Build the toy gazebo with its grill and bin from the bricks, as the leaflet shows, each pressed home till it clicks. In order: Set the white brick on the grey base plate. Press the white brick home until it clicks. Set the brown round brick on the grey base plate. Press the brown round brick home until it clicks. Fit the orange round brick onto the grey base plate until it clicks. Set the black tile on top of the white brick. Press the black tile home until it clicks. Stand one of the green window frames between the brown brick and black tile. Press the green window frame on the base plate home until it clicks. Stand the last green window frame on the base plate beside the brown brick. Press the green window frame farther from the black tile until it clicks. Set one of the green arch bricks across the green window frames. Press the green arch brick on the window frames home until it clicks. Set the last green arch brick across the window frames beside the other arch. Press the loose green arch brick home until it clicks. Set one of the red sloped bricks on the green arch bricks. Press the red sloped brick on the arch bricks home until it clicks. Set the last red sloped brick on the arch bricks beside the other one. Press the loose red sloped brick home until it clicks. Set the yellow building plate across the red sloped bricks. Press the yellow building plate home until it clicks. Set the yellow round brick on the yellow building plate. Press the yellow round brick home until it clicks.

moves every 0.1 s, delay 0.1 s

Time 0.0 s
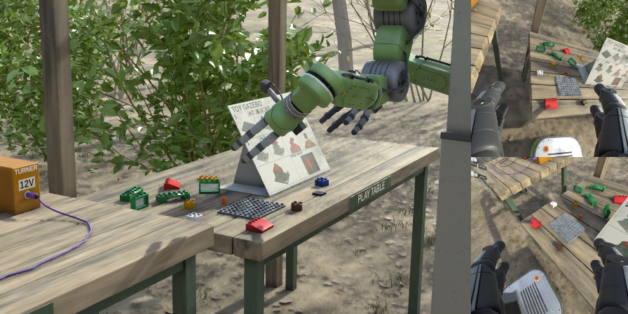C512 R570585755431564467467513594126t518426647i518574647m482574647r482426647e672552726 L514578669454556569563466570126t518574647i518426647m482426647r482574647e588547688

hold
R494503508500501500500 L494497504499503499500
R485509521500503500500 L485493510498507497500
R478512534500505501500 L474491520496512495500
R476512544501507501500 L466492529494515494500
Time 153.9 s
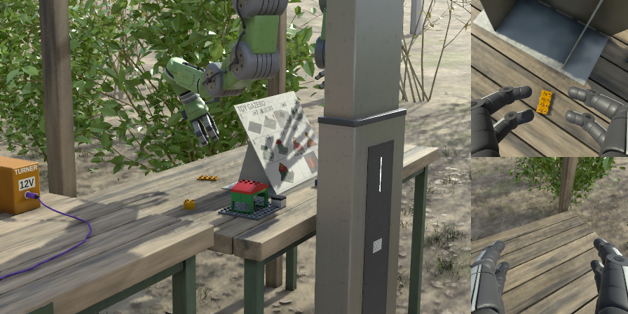C512 R590573930456558569584499554126t518426647i518574647m482574647r482426647e586568823 L480616835544590496492500400042t518530635i518471630m482473630r482529630e490555771

L502522501501512501500t500499495m500497501
L500518500501508501500t500496496i500502500m500501499r500498499
L500510499t500494497i500511496m500510496r500489496
Lt500500499i500499500m500499500r500501500
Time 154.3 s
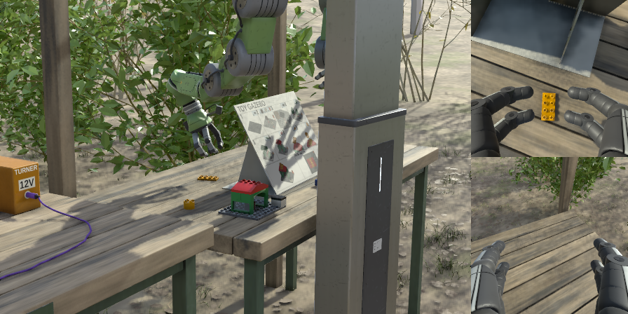C512 R590573930456558569584499554126t518426647i518574647m482574647r482426647e586568823 L481624836543590489476500403042t518530632i518472630m482472630r482528630e489556775

Lt500500499r500503501
Li500494502r500506502
L500502499
L500512499
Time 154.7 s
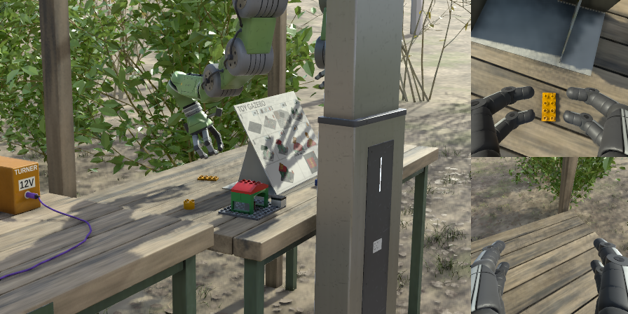C512 R590573930456558569584499554126t518426647i518574647m482574647r482426647e586568823 L481625836542590490476501403042t518529631i518471630m482471630r482529630e489556775

L500524499
L500534499
L499537499500500501500t500495500i500503500m500503500r500497500
L500531498t500490500i500508500m500508500r500492500
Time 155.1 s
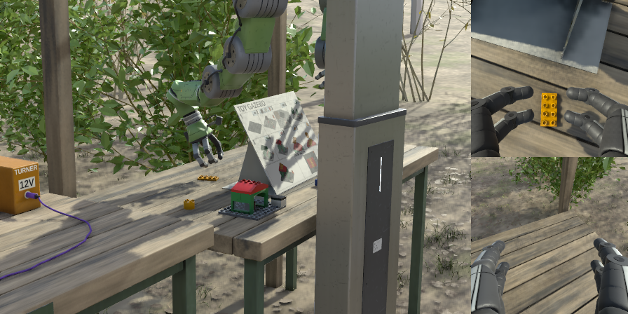C512 R590573930456558569584499554126t518426647i518574647m482574647r482426647e586568823 L481636836543590489476500403042t518529631i518471630m482471631r482529630e488558778

L500521499t500487500i500512500m500512500r500488500
L500511499i500511500m500511500r500489500
Lt500504499i500502499m500502499r500498499
L501501497500500500500t500505499i500501498m500503498r500496498
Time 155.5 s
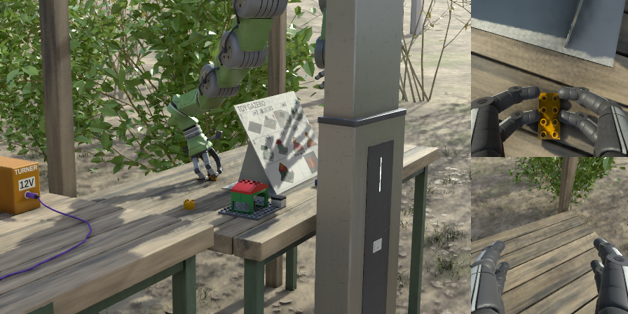C512 R590573930456558569584499554126t518426647i518574647m482574647r482426647e586568823 L480643837542590490476500403018t518516631i518483630m482480631r482521631e487557780

Lt500504499
L500501498
hold
hold
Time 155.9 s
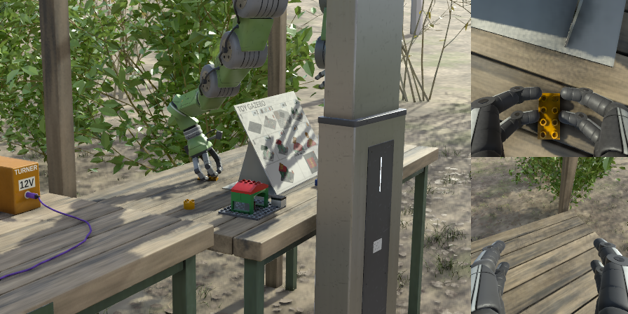C512 R590573930456558569584499554126t518426647i518574647m482574647r482426647e586568823 L480643836542590489475500403023t518521630i518482629m482479630r482521630e487557780

hold
hold
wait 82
L501497498
L501493498
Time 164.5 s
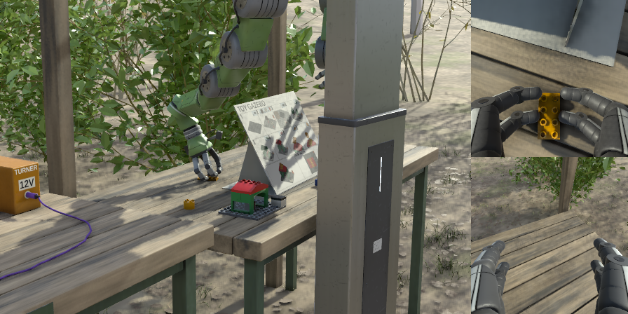C512 R590573930456558569584499554126t518426647i518574647m482574647r482426647e586568823 L480643836542590489475500403023t518521630i518482629m482479630r482521630e487557779

L500490498r500497499
L500488499r500496498e502503496
L498485497499498501500t500499499i500502499m500505498r500495498e503504493
L497482495499494502500t500495498i500506498m500509497r500491497
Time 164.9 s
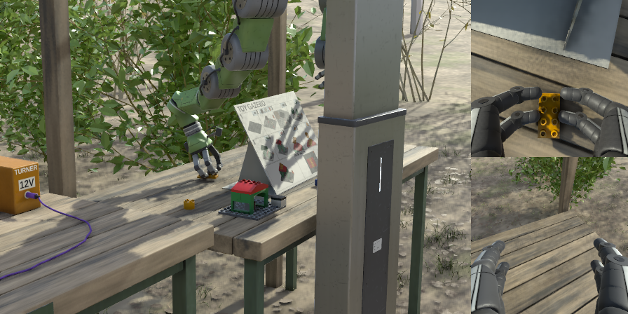C512 R590573930456558569584499554126t518426647i518574647m482574647r482426647e586568823 L480639836542590489476500403023t518521630i518482629m482479630r482521630e488559777

L495481493498489504500i500506498m500510497r500490497
L494483491497485505500t500496499i500505498m500511496
L493484491497483506500t500497500i500504499m500512495r500489495
L492485490497482506500t500498500i500503499r500488494
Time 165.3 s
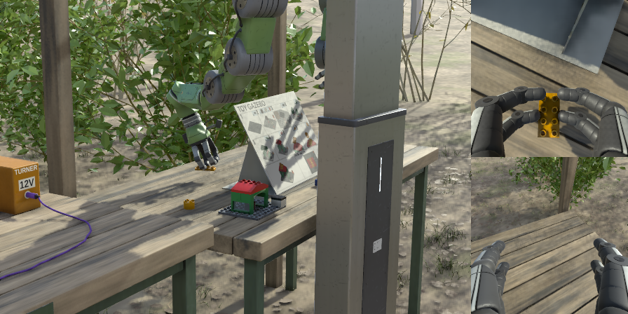C512 R590573930456558569584499554126t518426647i518574647m482574647r482426647e586568823 L478632834537592493493496400012t518516628i518488626m482480631r482521631e491562770

L491486490497482506500i500503500m500513494r500487494
L491486489497482506500t500498499i500503499m500514493r500486493
L492486489498481506500m500515493r500485493
L492486489499481506500t500498499i500502498m500515492r500484492
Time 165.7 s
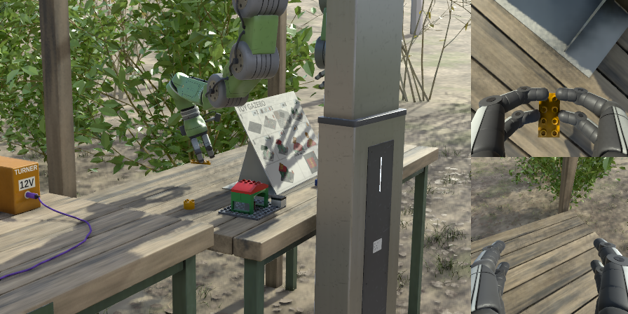C512 R590573930456558569584499554126t518426647i518574647m482574647r482426647e586568823 L474626830530595499520493402006t518514627i518492626m482480631r482521631e494563763

L492487489499481506500t500498499i500502499m500516492
L491487489499482505500i500503499m500517491r500483491
L491487489499482505500t500498499m500518491r500482491
L491487489500481505500i500502499m500519490r500481490
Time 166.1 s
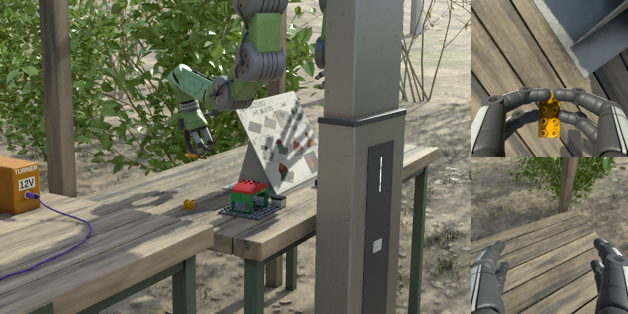C512 R590573930456558569584499554126t518426647i518574647m482574647r482426647e586568823 L470621826522598505546494411001t518512626i518495624m482480631r482521631e497563756

L492487488501481505500t500499500m500517491r500482491
L492487488501481504500t500501501i500499501m500516492r500484492e507503486
L492487488501481504500t500502501i500497501m500515492r500485492e506503487
L491487488501481504500t500503501i500496502m500514493r500486493e506502487
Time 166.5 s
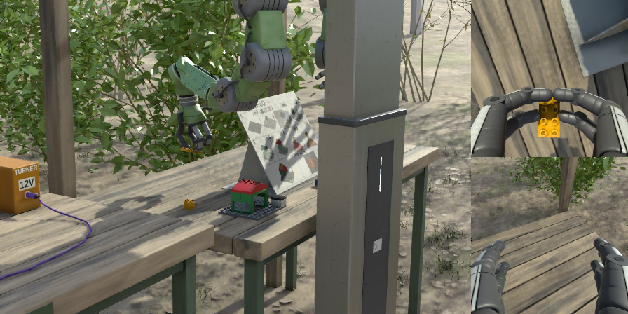C512 R590573930456558569584499554126t518426647i518574647m482574647r482426647e586568824 L466616822513599511569499428000t518511626i518495624m482480631r482521631e500564750

L491486489502481504500m500513494r500487494e507501487
L492487489503481504500
L492487488503482504500i500501500m500514493r500486493
L492487488503482503500t500499500m500515493r500485493
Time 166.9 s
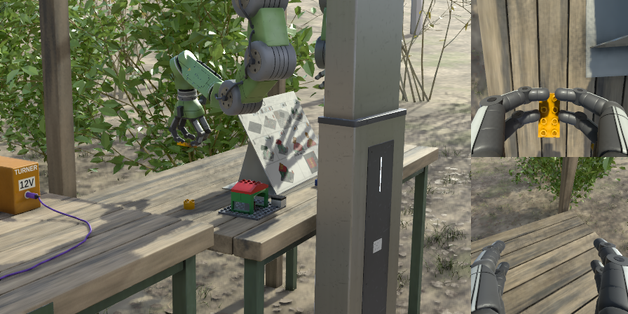C512 R590573930456558569584499554126t518426647i518574647m482574647r482426647e586568823 L463610818503599516586505449006t518514627i518492626m482480631r482521631e503565744

L492487489503481503500i500502499m500516492r500484492
L492487489504481503500t500498499i500502499
L492487488504481503500t500499499i500501499
L492486488505481503500
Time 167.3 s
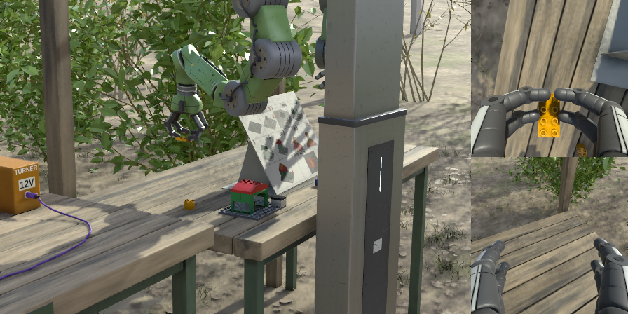C512 R590573930456558569584499554126t518426647i518574647m482574647r482426647e586568824 L459605813494598521596511475002t518512627i518494625m482480631r482521631e506564739

L492487488505482502500t500501500i500499500m500515492r500485492
L492487488506482502500t500501501i500499501m500515493r500485493
L492487488506481502500m500514493
L493486489506481502500
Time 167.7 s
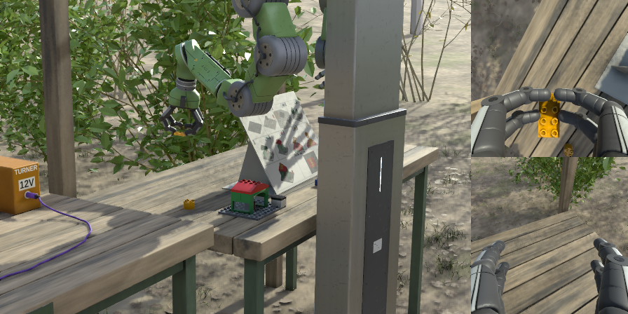C512 R590573930456558569584499554126t518426647i518574647m482574647r482426647e586568824 L455599809485595526599515502003t518513627i518493625m482480631r482521631e509564734

L492486489506482502500
L492486489507482502500r500486493
L492486489508482501500i500499500
L492486490508482501500
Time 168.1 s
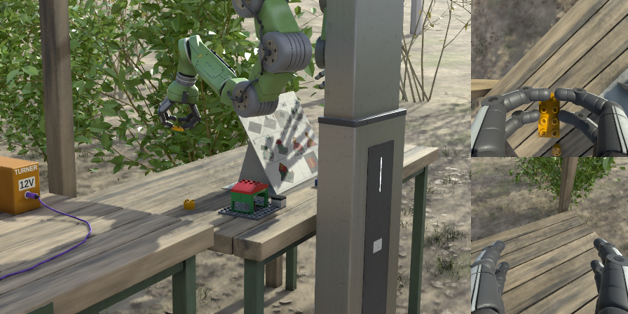C512 R590573930456558569584499554126t518426647i518574647m482574647r482426647e586568824 L452594805475592529594516530004t518513627i518493625m482480631r482521631e513564730

L492486490508483501500e506502492
L492486490508483501500e506502492
L492486490509483501500e506501492
L492485490509483501500i500501500r500485493e506499492
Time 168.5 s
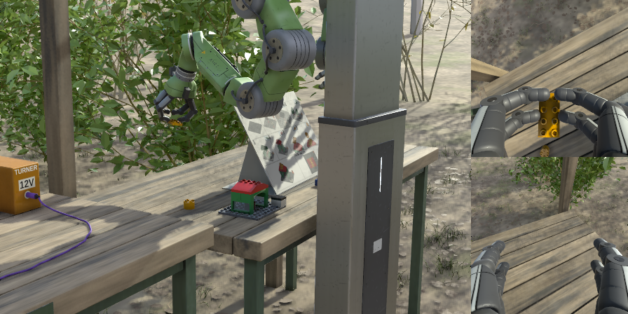C512 R590573930456558569584499554126t518426647i518574647m482574647r482426647e586569824 L448587801466588533583512554005t518513627i518492625m482480631r482521631e515564727

L492486490509483500500m500515493e506499493
L492486491509484500500e505500495
L493489493508487500500
L495491494507490500500
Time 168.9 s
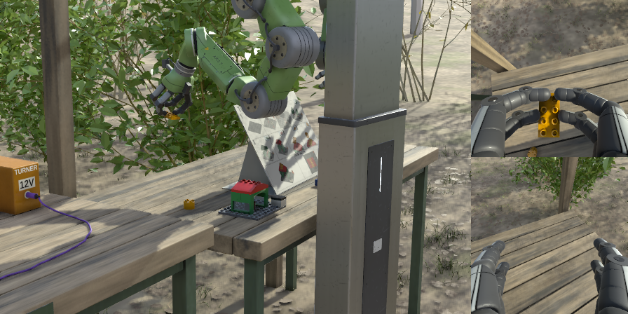C512 R590573930456558569584499554126t518426647i518574647m482574647r482426647e586569824 L444582798458584535568504573004t518513627i518493625m482480631r482521631e517564725

L497495496504494500500m500514493
L499498498i500499500r500486493
hold
hold
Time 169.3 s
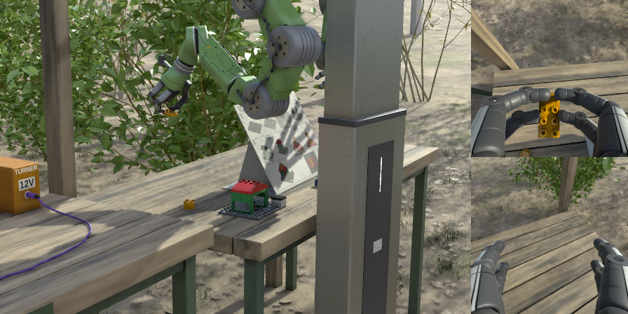C512 R590573930456558569584499554126t518426647i518574647m482574647r482426647e586569824 L443580797455582536563500578004t518513627i518493625m482480631r482521631e518564724

hold
B494500500
Li500501500r500485493 B484500500
B473500500
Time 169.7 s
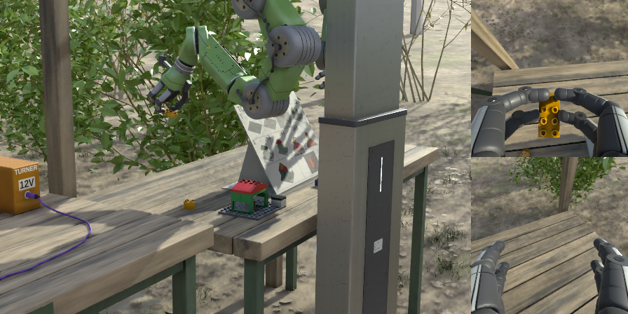C512 R591573929457558569584499554126t518426647i518574647m482574647r482426647e588569822 L444581796456582536563500578005t518513627i518493625m482480631r482521631e520564723

Lm500515493 B462500500
B452500500
Lm500514493 B444500500
Li500499500r500486493 B439500500
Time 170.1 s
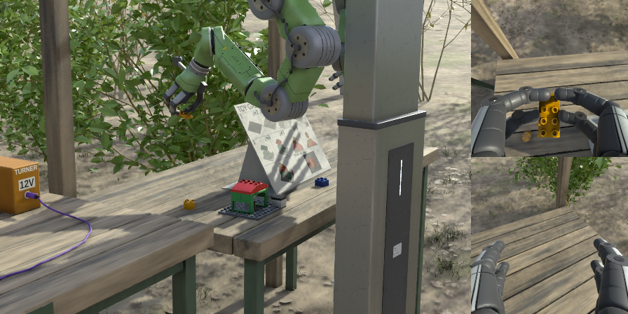C512 R606573916456558569584499554126t518426647i518574647m482574647r482426647e602569810 L460580783455582536563500578004t518513627i518493625m482480631r482521631e535564710

B435500500
B433500500
B433501500
B435501500
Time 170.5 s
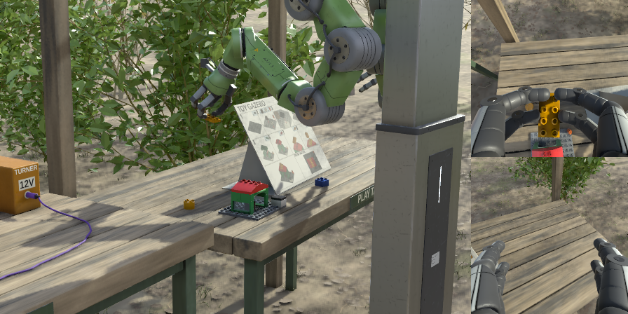C512 R628573899456558569584499554126t518426647i518574647m482574647r482426647e624569793 L481580766455582536563500578005t518513627i518492625m482480631r482521631e556564693

B439500499
Lr500485493 B446500499
Li500501500 B454500500
B464500500
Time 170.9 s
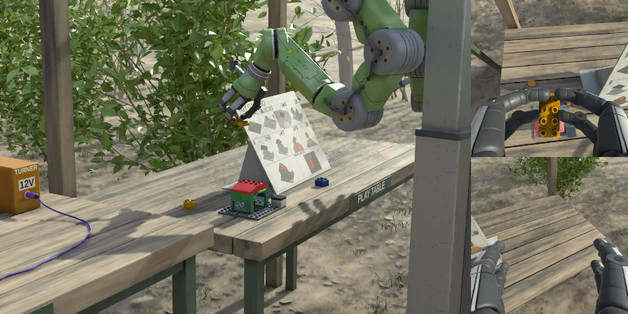C512 R646573883456557569584499554126t518426647i518574647m482574647r482426647e641569778 L500579751455582536563500578005t518513627i518493625m482480631r482521631e573564679

B474500500
B485500500
Li500499500r500486493
hold
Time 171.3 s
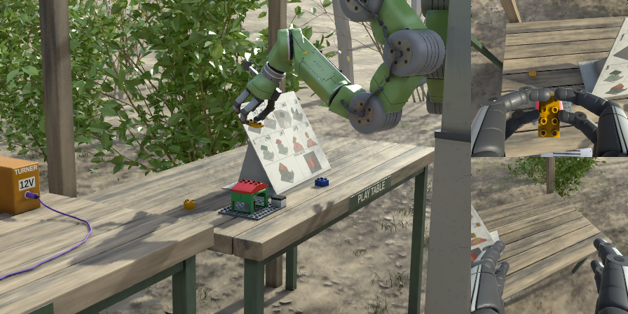C512 R652573879456557569584499554126t518426647i518574647m482574647r482426647e647569773 L505580746455582536563500578004t518513627i518493625m482480631r482521631e579564674

hold
hold
hold
Li500501500
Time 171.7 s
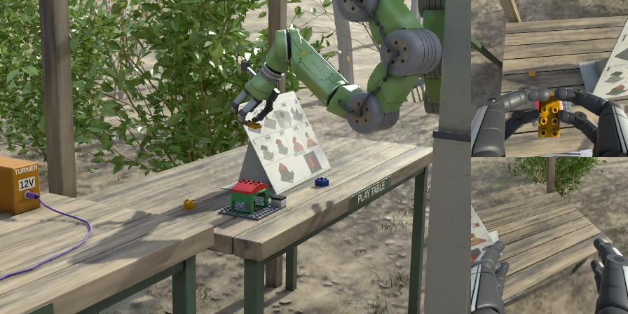C512 R651573880456558569584499554126t518426647i518574647m482574647r482426647e647569774 L504580747456582536563500578005t518513627i518492626m482480631r482521631e579564674

Lr500485493
hold
hold
L498512500499499499500
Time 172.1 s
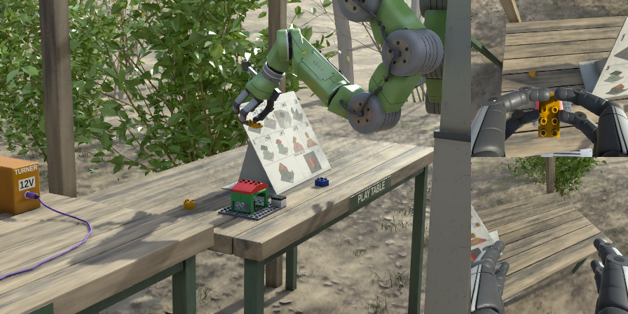C512 R651573879456558569584499554126t518426647i518574647m482574647r482426647e647569774 L505580747455582536563500578004t518513627i518493625m482480631r482521631e579564674

L498525501498498498500i500499500r500486493
L499538501497497496500
L499545500497496495500
L499549500497495495500
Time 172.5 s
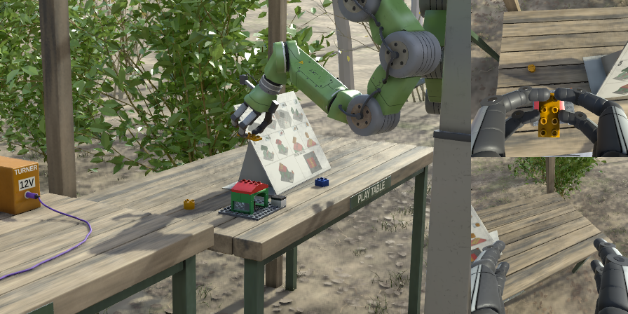C512 R651573879456558569584499554126t518426647i518574647m482574647r482426647e647569774 L504594747458585531560500580005t518513627i518492625m482480631r482521631e579566674

L499549500497495495500
L500545500497496496500
L500540499497497496500i500501500
L500532499498498497500r500485493
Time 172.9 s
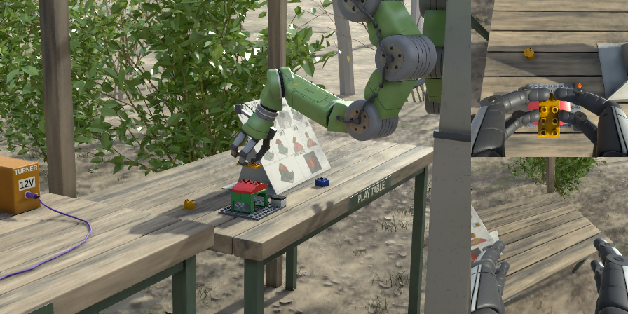C512 R651573880456558569584499554126t518426647i518574647m482574647r482426647e647569774 L504614748462590524555500584005t518513627i518492626m482480631r482521631e578569675

L500522499
L501512499
Lr500486493
Li500499500
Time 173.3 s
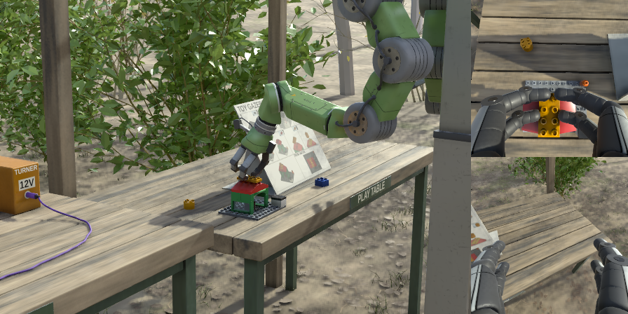C512 R651573879456558569584499554126t518426647i518574647m482574647r482426647e647569774 L504620748463590523554500584004t518513627i518493625m482480631r482521631e578570676

hold
L500500499500499500500t500501500
hold
L501501499t500500499
L501503498i500501499m500515492r500485492
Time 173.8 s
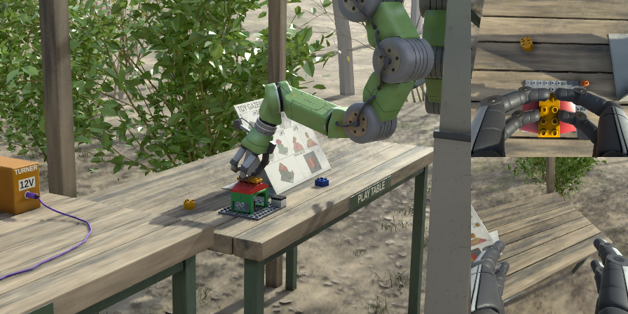C512 R651573880456558569584499554126t518426647i518574647m482574647r482426647e647569774 L504620748463590523553500585006t518514627i518492626m482480631r482521631e578570676

L500504498t500499500i500502499r500484492
L500504499t500499500m500516492r500484491
L500504499t500499500i500502499r500483491
hold
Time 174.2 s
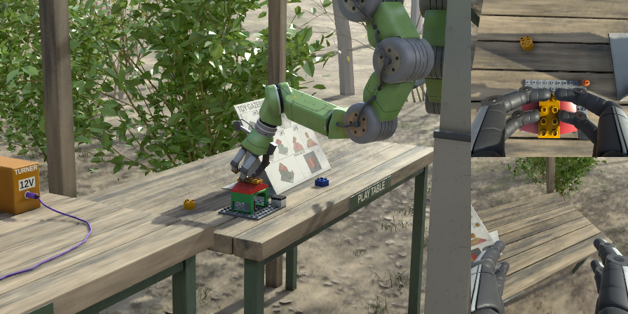C512 R651573879456558569584499554126t518426647i518574647m482574647r482426647e647569774 L504621748463590523553500585003t518513627i518494625m482479631r482521631e578570676

Li500500501r500484492
Lm500516492
Li500499501m500515493r500485493
L500505498t500501500i500499500
L500508498i500498500m500514493r500486493
L501513497t500501501m500514494
L502517496i500499500m500514494
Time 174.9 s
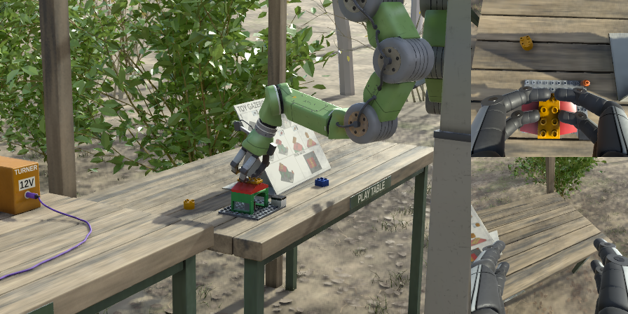C512 R652573879456558569584499554126t518426647i518574647m482574647r482426647e647569774 L504621748463590523553500585005t518513627i518493625m482479630r482521630e578570676

L502520495t500499500i500502499m500517493r500484493
L502522495t500497498i500504498m500519492r500482492
L503523494t500496497i500505497m500520492r500480492
L503523494t500497498i500504497m500521493
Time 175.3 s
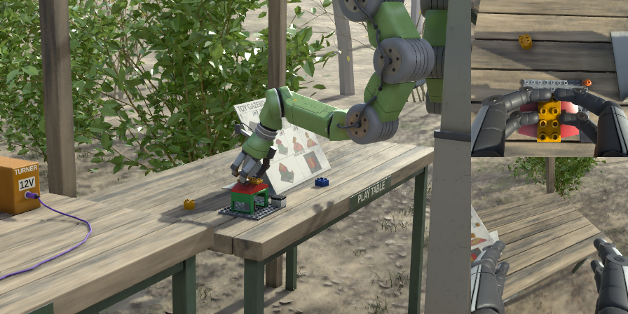C512 R652573879456557569584499554126t518426647i518574647m482574647r482426647e647569773 L504623748462590524553500585000t518511626i518496624m482478627r482521627e578570675

L503521494m500521493r500479493
L502513495t500499500i500502499
L501504497t500502502i500497502m500516497r500484497
L501499498t500506504i500492505m500510500r500490500
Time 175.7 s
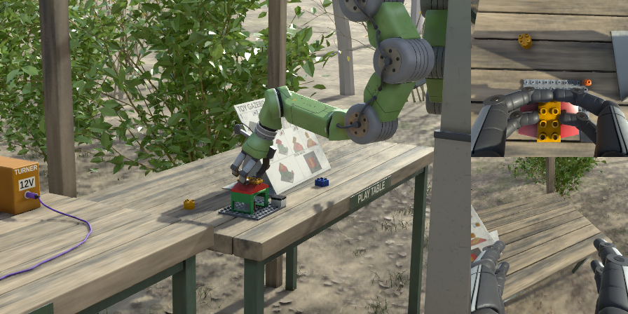C512 R652573879456558569584499554126t518426647i518574647m482574647r482426647e647569773 L504623748464590523553500585000t518511626i518496623m482479628r482521628e578570676

L500497499t500507503i500491505m500509499r500491499
L500497499t500500499i500499500m500516494r500484494
L500499499t500495497i500507496m500519491r500480491
Lt500494497i500509494m500520490r500480490
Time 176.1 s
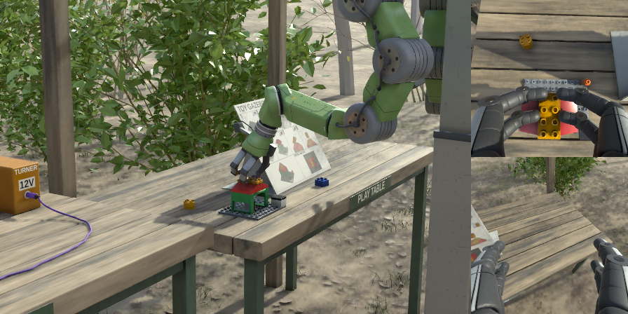C512 R651573879456558569584499554126t518426647i518574647m482574647r482426647e647569774 L504622747463590523553500585005t518513627i518492625m482479630r482521630e578570675

Li500506497
Lt500499500i500501500m500519491r500481491
L500500499t500504502i500494503m500513494r500487494
Lt500511504i500483506m500501498r500499498
Lt500517504i500476506m500492500r500507500
